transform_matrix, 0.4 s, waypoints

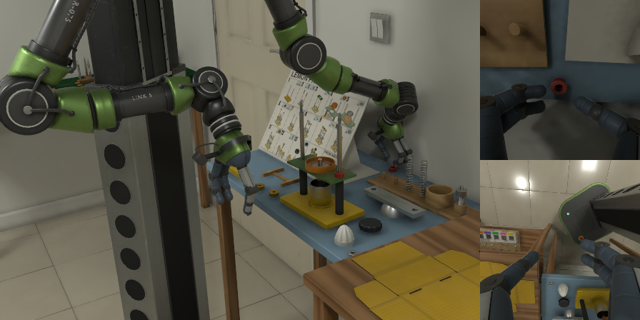R 220 -160 211, 0 0 -100, -91 42 0, 60, tips 0 -39 145, 12 37 146, -12 38 147. L 361 585 31, 7 10 -99, -81 59 0, 36, tips 0 27 129, 12 -26 131, -12 -26 130. Base. Camera 764 -1101 732, -45 81 -37, 88 47 -7
right matrix: -0.424 -0.905 0.000 0.220 -0.905 0.424 0.000 -0.160 0.000 0.000 -1.000 0.211; gripper: 0.060; thumb: 0.000 -0.039 0.145; index: 0.012 0.037 0.146; middle: -0.012 0.038 0.147
left matrix: -0.587 -0.806 0.074 0.361 -0.800 0.592 0.101 0.585 -0.125 0.000 -0.992 0.031; gripper: 0.036; thumb: 0.000 0.027 0.129; index: 0.012 -0.026 0.131; middle: -0.012 -0.026 0.130
base: 0.000 0.000 0.000

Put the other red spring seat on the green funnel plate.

right matrix: -0.424 -0.906 0.001 0.220 -0.906 0.424 0.000 -0.160 0.000 -0.001 -1.000 0.211; thumb: 0.000 -0.040 0.146
left matrix: -0.580 -0.811 0.074 0.361 -0.806 0.585 0.092 0.585 -0.118 -0.006 -0.993 0.003; thumb: 0.000 0.027 0.130; middle: -0.012 -0.026 0.131
